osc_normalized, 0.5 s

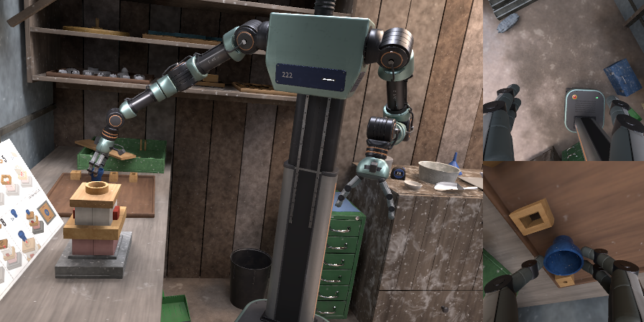R 193 -809 855, 11 -30 -95, 95 32 0, 53, tips 0 -36 145, 12 34 147, -12 34 147. L 270 250 977, 30 0 -95, 0 -100 0, 126, tips 0 75 145, 12 -74 147, -12 -74 147. Base. Camera 1428 316 1377, -90 -36 -26, -39 91 10

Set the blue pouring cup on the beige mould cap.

[0.001, -0.005, 0.096, 0.000, 0.000, 0.000, 0.43, 0.000, 0.052, -0.015, 0.000, -0.049, -0.010, 0.000, -0.045, -0.009, 0.000, 0.000, 0.000, 0.000, 0.000, 0.000, -1.00, 0.000, 0.000, 0.000, 0.000, 0.000, 0.000, 0.000, 0.000, 0.000, 0.000, 0.000, 0.000]
